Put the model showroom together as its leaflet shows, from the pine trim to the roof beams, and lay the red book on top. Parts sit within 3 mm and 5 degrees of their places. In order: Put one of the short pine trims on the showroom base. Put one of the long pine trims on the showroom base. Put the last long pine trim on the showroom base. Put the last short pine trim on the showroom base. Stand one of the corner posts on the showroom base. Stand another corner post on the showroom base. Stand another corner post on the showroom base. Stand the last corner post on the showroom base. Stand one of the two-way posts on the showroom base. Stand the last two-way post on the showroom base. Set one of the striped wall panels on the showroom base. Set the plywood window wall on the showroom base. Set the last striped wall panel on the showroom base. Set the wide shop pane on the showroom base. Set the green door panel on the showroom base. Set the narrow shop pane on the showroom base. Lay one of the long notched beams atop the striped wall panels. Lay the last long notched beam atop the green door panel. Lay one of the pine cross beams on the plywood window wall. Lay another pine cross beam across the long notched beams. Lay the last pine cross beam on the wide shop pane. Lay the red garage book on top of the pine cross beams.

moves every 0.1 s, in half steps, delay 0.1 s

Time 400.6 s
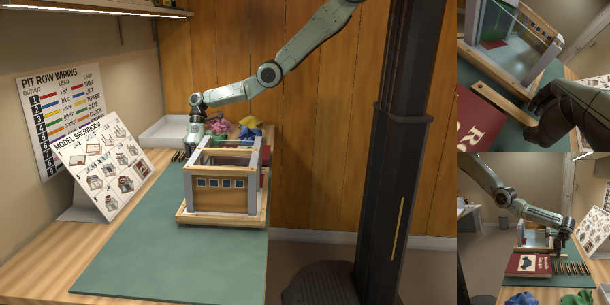C521 R465636575500600500486500401034t519530649i530582650m508582650r487548580e539544579

R500518500
R500514500
R500506500500498500500
hold
hold
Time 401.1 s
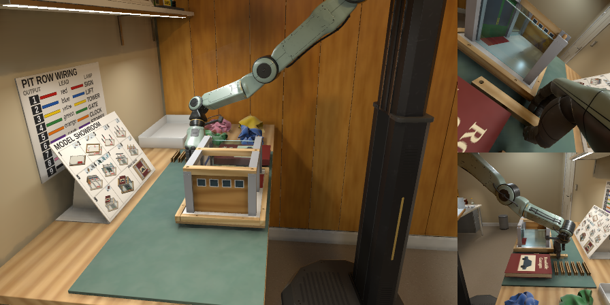C521 R465638575500600500486500401033t519530649i530582650m508582650r487548580e536541580

Rt500501500i501498500m500498500
Rt500504500i500495500m500494500
Ri500495500
Rt500504500i500495500m500494500
Rt500504500i500495500m500494500
Rt500504500i500495500m500494500
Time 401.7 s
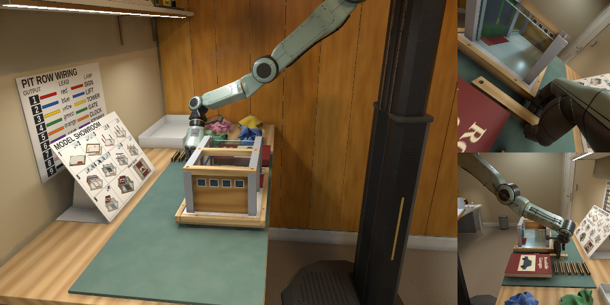C521 R465638575500600500486500401023t520534649i530576650m508576650r487548580e536541580

Rt500499500i500495500m500500499
R500492500t500505499i500498499m500496498
R500482500t501516496i499494498m499492497r500501497
R500470500t502526492i498491496m499488495r500500496
R502462500t503527491i498489496m499488495
